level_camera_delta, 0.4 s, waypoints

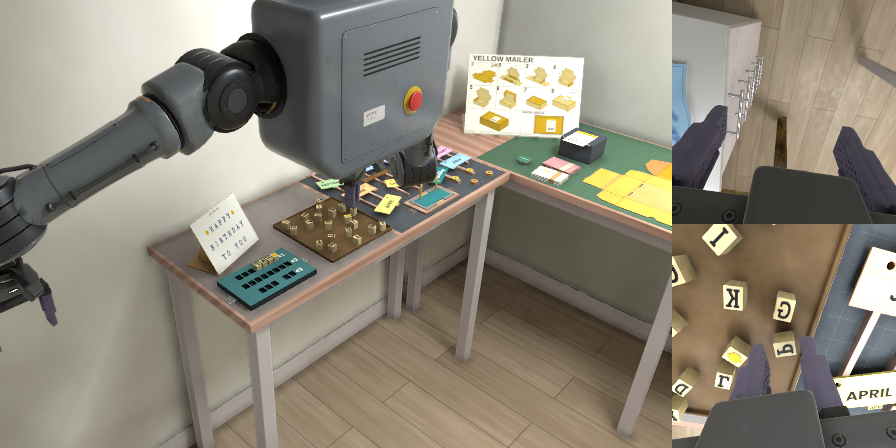R 48 922 1617, 0 100 0, 36 0 93, 29. L -586 792 895, 0 100 0, 71 0 71, 94. Base. Camera 977, 0 53 85, 100 0 0

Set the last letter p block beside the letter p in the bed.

R500520500500503500500 L500499500 B499500500
